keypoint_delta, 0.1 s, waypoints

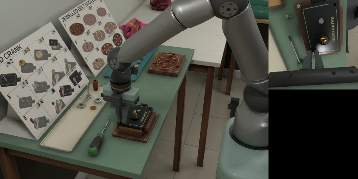R -50 668 915, 0 100 0, 92 0 -40, 8. Camera 729, -1 52 86, 100 1 0

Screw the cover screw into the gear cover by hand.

R500501500513499504486499494
